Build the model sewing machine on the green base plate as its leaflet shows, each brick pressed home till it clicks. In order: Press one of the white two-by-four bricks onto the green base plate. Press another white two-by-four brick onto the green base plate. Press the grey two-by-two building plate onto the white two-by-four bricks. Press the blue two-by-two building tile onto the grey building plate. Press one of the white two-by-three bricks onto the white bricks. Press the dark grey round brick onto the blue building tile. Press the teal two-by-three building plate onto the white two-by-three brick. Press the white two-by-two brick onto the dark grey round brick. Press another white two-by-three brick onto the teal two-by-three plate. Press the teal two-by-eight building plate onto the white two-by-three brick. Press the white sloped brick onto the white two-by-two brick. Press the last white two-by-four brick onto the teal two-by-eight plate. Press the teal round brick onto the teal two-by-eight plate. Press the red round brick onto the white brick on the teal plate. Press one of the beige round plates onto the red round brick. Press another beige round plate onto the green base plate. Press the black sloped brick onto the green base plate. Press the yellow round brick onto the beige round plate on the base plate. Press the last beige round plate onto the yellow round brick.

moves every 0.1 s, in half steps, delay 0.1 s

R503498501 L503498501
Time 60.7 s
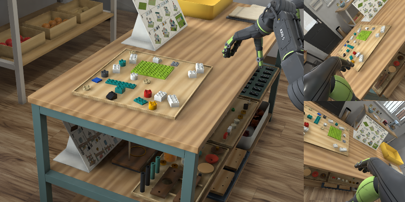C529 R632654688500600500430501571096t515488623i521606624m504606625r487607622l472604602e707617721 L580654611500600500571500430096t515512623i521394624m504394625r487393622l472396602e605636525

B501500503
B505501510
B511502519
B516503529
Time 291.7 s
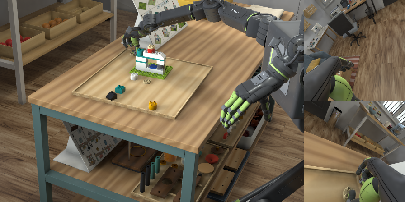C529 R481723778492599509439488578025t516520606i516575608m506544574r490540566l478539559e571653738 L565654516500600500598500520096t515512623i521394624m504394625r487393622l472396602e651636488

R506498476t501498501
R506500483
R504496488
R501490497t500498501
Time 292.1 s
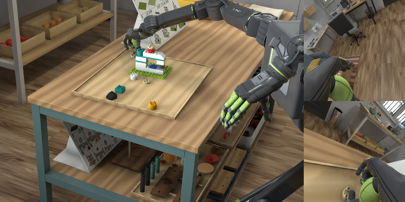C529 R482723774492599509439488578025t517519606i516575608m506544574r490540566l478539559e572652739 L565654516500600500598500520096t515512623i521394624m504394625r487393622l472396602e651636488

R499480503
R501468502t499500500
R502472499t499501499
R502486499
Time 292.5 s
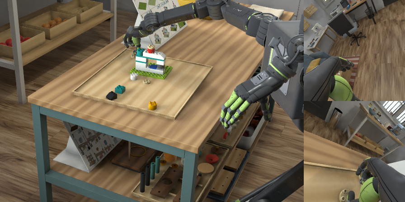C529 R482719774492599509438488578027t517518607i516575608m506544574r490540566l478539559e574651740 L565654516500600500598500520096t515512623i521394624m504394625r487393622l472396602e651636488

R499496498
hold
hold
R504482494496500500500
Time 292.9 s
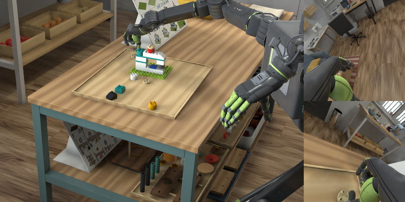C529 R482717774492599509438488578026t516519606i516575608m506544574r490540566l478539559e574651740 L565654516500600500598500520096t515512623i521394624m504394625r487393622l472396602e651636488

R510470487490498502500
R516478481484494502500
R521498477479492502500
R516514481484494502500
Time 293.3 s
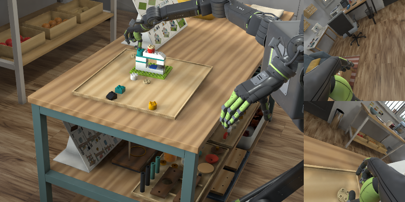C529 R484714771492600502437493577026t516519606i516575608m506544574r490540566l478539559e578650742 L565654516500600500598500520096t515512623i521394624m504394625r487393622l472396602e651636488

R509520486487496501500
R505512491
R501502497
hold
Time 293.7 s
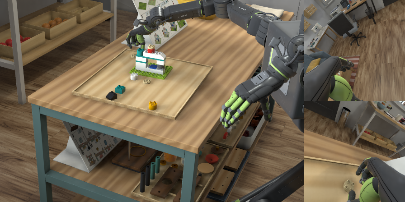C529 R486717767491599492434500575026t516519606i516575608m506544574r490540566l478539559e581651744 L565654516500600500598500520096t515512623i521394624m504394625r487393622l472396602e651636488

hold
R502506499
R504514499
R502522499
R502526499
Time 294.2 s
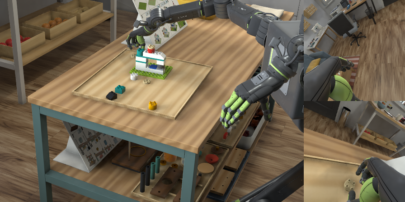C529 R487719767491599492434500575026t516519606i516575608m506544574r490540566l478539559e581651744 L565654516500600500598500520096t515512623i521394624m504394625r487393622l472396602e651636488

R501526497
R501522497
R502512499
hold
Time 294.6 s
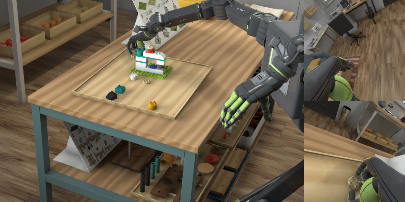C529 R487725767491599492434500576026t516519606i516575608m506544574r490540566l478539559e579653743 L565654516500600500598500520096t515512623i521394624m504394625r487393622l472396602e651636488

hold
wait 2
Rt501511500i501495499
hold
Ri501495500
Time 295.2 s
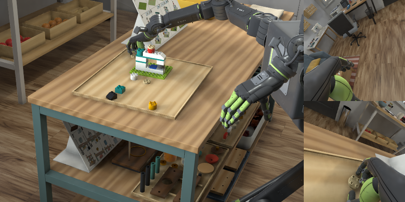C529 R487725767491599492434500575023t516521606i516574608m506544574r490540566l478539559e579653743 L565654516500600500598500520096t515512623i521394624m504394625r487393622l472396602e651636488

Rt501503500i501495500
Rt499493500i500498500
Rt499495499i500496498m500500497r500500498l501501498
Rt499498499r500500497
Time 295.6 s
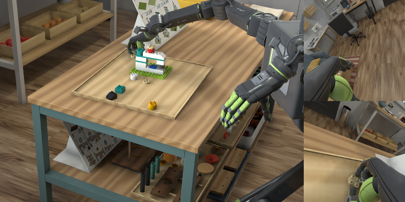C529 R487725767491599492434500575015t517526607i517569608m506544574r490540566l478539559e579653743 L565654516500600500598500520096t515512623i521394624m504394625r487393622l472396602e651636488

Rt501504499i501495499m500500497l501501497
Rt501504499m500500497r500500497
Rm500500497r500500497l500500498
Ri500496499m500500497r500500497l500500498
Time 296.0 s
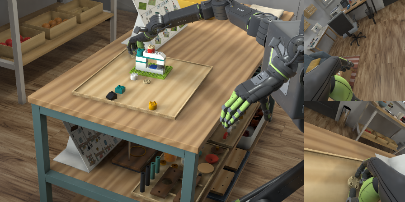C529 R487725767491599492434500575016t517525606i518567607m506544570r490540562l479540556e579653743 L565654516500600500598500520096t515512623i521394624m504394625r487393622l472396602e651636488

R500496500m500500497r500500497l500500498
R500490500r500501498l500501498
R500480500t499503499i501495499m500501498r500501498l500501498
R499468498
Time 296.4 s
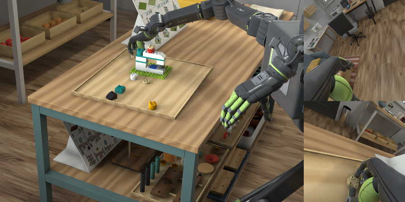C529 R487724767491599492434500575015t518525606i517567607m506544566r490540559l478541554e580652743 L565654516500600500598500520096t515512623i521394624m504394625r487393622l472396602e651636488

R499464498i501495498m500501498r500501498l500501498
R500468500
R500478500
R502488499m500500498r499501499
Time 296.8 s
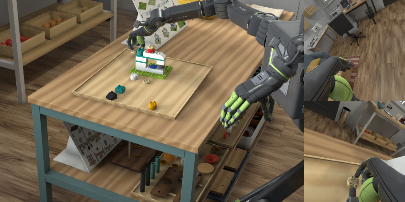C529 R487718767491599492434500575015t517525607i517567608m506545564r490541557l478542552e581652744 L565654516500600500598500520096t515512623i521394624m504394625r487393622l472396602e651636488

hold
R499498498
hold
R506490493500498500500
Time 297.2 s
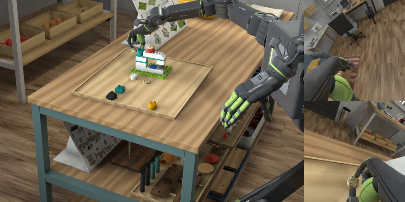C529 R487717767491599492434500575015t517525607i517567608m506545562r490542556l478542551e581651744 L565654516500600500598500520096t515512623i521394624m504394625r487393622l472396602e651636488

R518478485501494502500
R538476472501488502500
R558490456500480500500
R568500448498474501500
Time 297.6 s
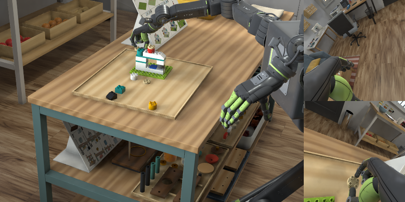C529 R492714763491599492429499571015t517525607i517567608m506545562r490542556l478542551e588652747 L565654516500600500598500520096t515512623i521394624m504394625r487393622l472396602e651636488

R567506446498470501500
R567508446498468501500
R567508446500466500500e576524507
R567510446499468498500
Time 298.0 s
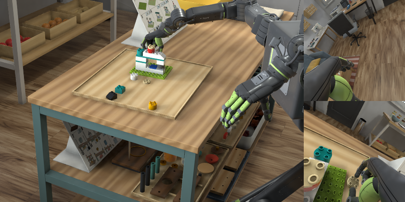C529 R509715749492599490414499550015t517525607i517567608m506545562r490542556l478542551e609657751 L565654516500600500598500520096t515512623i521394624m504394625r487393622l472396602e651636488

R563512447497474499500
R552516456497480499500
R535520469497486499500
R519520484
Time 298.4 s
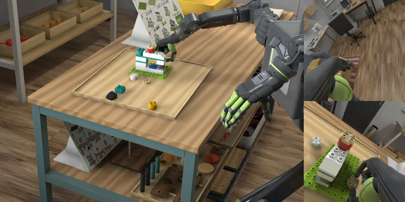C529 R520718741494599488407499537015t517525607i517567608m506545562r490542556l478542551e619659751 L565654516500600500598500520096t515512623i521394624m504394625r487393622l472396602e651636488

R507510495500498500500
hold
hold
R497500499501500497500
R498502501502500495500
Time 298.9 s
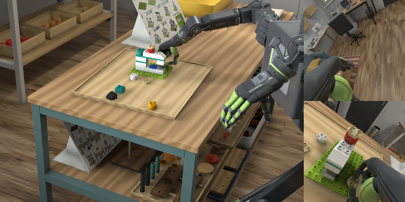C529 R522720739495599488406499535015t517525607i517567608m506545562r490542556l478542551e621659751 L565654516500600500598500520096t515512623i521394624m504394625r487393622l472396602e651636488

R498504501
R497506499
hold
R500500500
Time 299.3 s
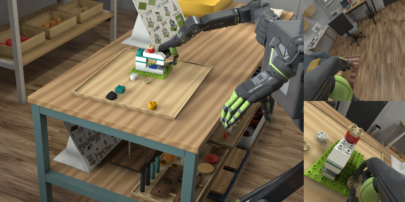C529 R521722740497599489406501535015t517525607i517567608m506545562r490542556l478542551e620659751 L565654516500600500598500520096t515512623i521394624m504394625r487393622l472396602e651636488

hold
hold
R499500498501500502500
R500502500
R500504500
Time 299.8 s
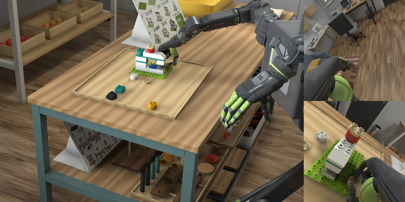C529 R522722740496599489406500535015t517525607i517567608m506545562r490542556l478542551e620659751 L565654516500600500598500520096t515512623i521394624m504394625r487393622l472396602e651636488

R498506501
R497506499
R499506498
hold
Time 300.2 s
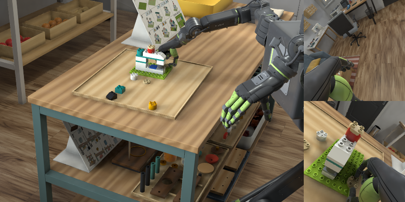C529 R522723740496599489406500535015t517525607i517567607m506545562r490542556l478542551e620659751 L565654516500600500598500520096t515512623i521394624m504394625r487393622l472396602e651636488

hold
Rt499501499i500497499
Rt500500501i500499500
Rt500498500i500502500
Rt500495501i500504500
Rt499493500i499508500m500499503r500499502l500499501
Rt500494501i499508500m500499507r500499504l501497503
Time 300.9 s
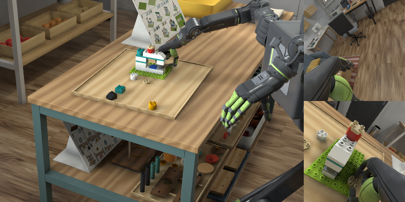C529 R521723740496599489406500535019t517523607i517570607m506545562r490542556l478542551e619659751 L565654516500600500598500520096t515512623i521394624m504394625r487393622l472396602e651636488

Rt499495500i499504500m500499509l500499503
Rt500497500m500499507r500499506l501499505
R500492500m500500505l501499504e504510499
R500476500t501499500r500500505l501499504
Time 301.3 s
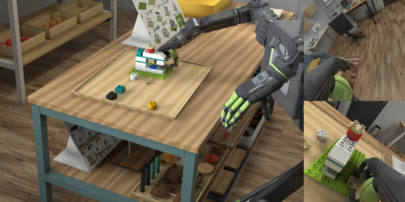C529 R522723740496599489406500535026t516518606i516575607m506543572r490540562l478540556e620660751 L565654516500600500598500520096t515512623i521394624m504394625r487393622l472396602e651636488

R484472504t500501500r500500502
R461486511m500500501r500500502
R459504512l500500501
R478514504
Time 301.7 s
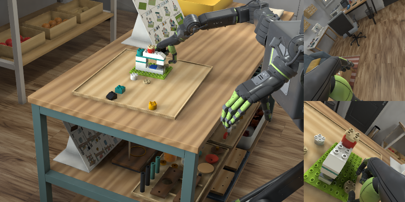C529 R518719741496599489406500535026t516518606i516575607m506543574r490540565l479539559e617659751 L565654516500600500598500520096t515512623i521394624m504394625r487393622l472396602e651636488

R495520498
R499524498
R502526499
R500526500
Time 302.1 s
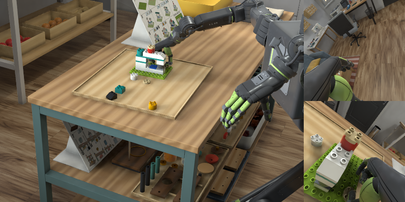C529 R515722741495599489406500535025t516519606i516575607m506543574r490540566l479539560e613658751 L565654515500600500598500520096t515512623i521394624m504394625r487393622l472396602e651636488

R501526502502502506500
R503522503507504517500
R505510502507504519500t502499501
R503488503
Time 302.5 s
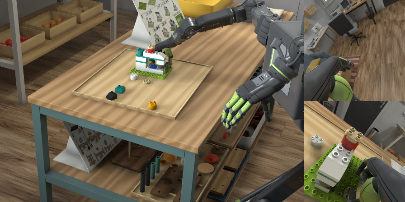C529 R515722741490599491407494536024t516520606i516575607m506543574r490540566l479539560e615658751 L565654515500600500598500520096t515512623i521394624m504394625r487393622l472396602e651636488

R507468502501500497500e519508499
R516454498497498486500
R519462495494498485500t499500500
hold
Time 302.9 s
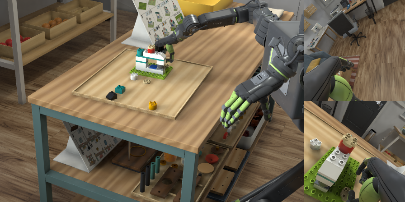C529 R517716741492599491407496536025t517519607i516575607m506543574r490540566l479539560e618659751 L565654516500600500598500520096t515512623i521394624m504394625r487393622l472396602e651636488

R499496498499500498500
hold
hold
R499498498t500499501i500501503m500500501
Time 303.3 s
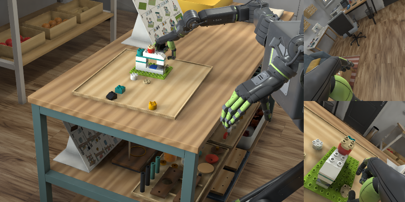C529 R518714741495599489407499536025t516519607i516575607m506543574r490540566l479539560e618659751 L565654516500600500598500520096t515512623i521394624m504394625r487393622l472396602e651636488

Rt501495508i500507510m499501511
Rt501486516i503519517m499510532
Rt500476515i503526513m499538546
Rt497475508i505521506m501559538
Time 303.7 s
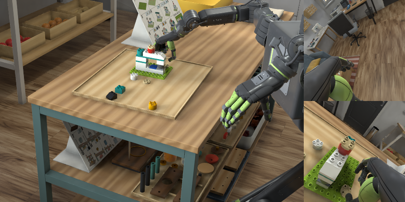C529 R518714741495599489407499536054t517505622i518595624m505554607r490540566l479539560e618659751 L565654516500600500598500520096t515512623i521394624m504394625r487393622l472396602e651636488

Rt499483501m501552518
Rt499493499i504503499
Rt500497499i503501500m501510499
hold
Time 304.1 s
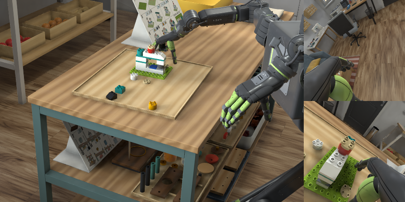C529 R518714741495599489407499536096t515489623i523606624m506605626r490540566l479539560e618659751 L565654516500600500598500520096t515512623i521394624m504394625r487393622l472396602e651636488

Rt500499500m500501500
hold
R500484500t500517502i500488502m500488500
R500454500t500512502
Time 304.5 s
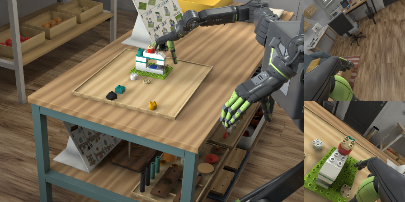C529 R518714741495599489407499536096t515488623i524606624m506606626r490540566l479539560e618659751 L565654516500600500598500520096t515512623i521394624m504394625r487393622l472396602e651636488

R499426498500502500500t500513500i500487500m500489499
R497408499501506497500t500509499i500491499m500488500
R490406487503510497500t500510499i500491499m500488500e475498501
R479414468504510499500t500513500i500488500m500488500
